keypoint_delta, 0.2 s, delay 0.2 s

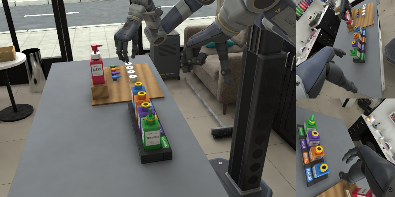R -87 377 1077, -2 100 0, -59 -1 -81, 32, tips 15 23 124, 24 70 126, 6 70 125, -10 40 66, -21 39 60. L 135 276 654, 0 100 0, 70 0 -72, 96, tips 15 12 123, 23 -106 124, 6 -106 125, -10 -40 66, -21 -39 60. Base. Camera 627, -2 46 89, 100 3 0

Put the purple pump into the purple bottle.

R463491596512501499492501505t500501500i500500500m500500500r500500500l500500500 L500500500500500500500501500t500500500i499500500m500500500r500500500l501500500
